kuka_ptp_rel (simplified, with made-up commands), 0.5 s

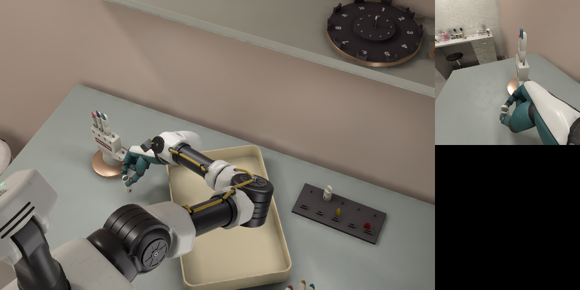R joints -13 60 91 98 -39 5, 405 -422 904, 7 65 -76, 98 -18 -7, 4, tips 15 33 124, 16 60 125, 7 45 63, -10 41 57, -22 41 52. Torso joints 446. Base. Camera -495 101 2290, 45 -44 -78, -71 -71 -1

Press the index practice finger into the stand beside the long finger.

PTP_REL {A1 1.82, A2 -4.23, A3 8.65, A4 -37.35, A5 -6.05, A6 39.20}
GRIP(0.0)
SET_ring({ring_x 0.4, ring_y 1.6, ring_z -1.2})
SET_little({little_x -0.5, little_y 1.3, little_z -1.1})
